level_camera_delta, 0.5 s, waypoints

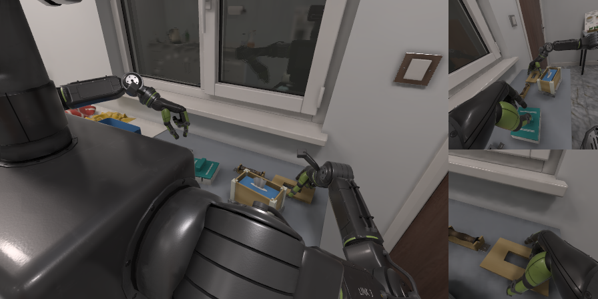R 274 513 599, -40 88 24, 50 0 87, 67, tips 15 -9 124, 15 102 125, 6 44 74, -10 40 66, -21 39 60. L -140 342 656, 27 91 -33, -96 21 -21, 4, tips 15 -33 125, 15 -60 126, 7 -44 74, -10 -40 66, -21 -39 59. Base. Camera 541, 2 52 85, 100 -3 0

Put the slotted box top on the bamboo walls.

R500512500500500500474t500517502i500482501m500500498r500500498l500500498 L500500500500500500501t500500500i500500500m500500500r500500500l500500500
